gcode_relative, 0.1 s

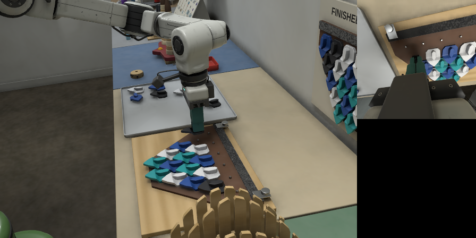R 777 -160 866, 0 0 -100, -1 -100 0, 6. Base. Camera 627 -957 1334, 11 87 -48, 98 -18 -10

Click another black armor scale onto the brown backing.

G91 G1 X-0.6 Y-0.2 Z-7.8 A0.0 B0.0 C0.0 S0.0
